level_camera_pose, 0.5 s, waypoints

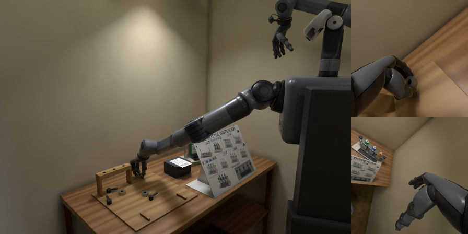R 540 -38 1251, 36 92 -18, -11 23 97, 96, tips 17 -13 122, 29 106 123, 6 107 125, -18 107 121. L -204 624 1267, 0 100 -1, 70 -1 -71, 29, tips 17 -25 123, 26 -70 125, 6 -71 124, -13 -40 65. Base. Camera 653, 0 23 97, 100 1 0
R635491563536592482489523597096t500500500i500500500m500500500r500500500 L449656567500600499570499429029t500500500i500500500m500500500r500500500 B500500500

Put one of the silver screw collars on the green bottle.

R635490563536592483489523597096 L449654567500600499570499429014t500493498i500505499m500506499r500500495
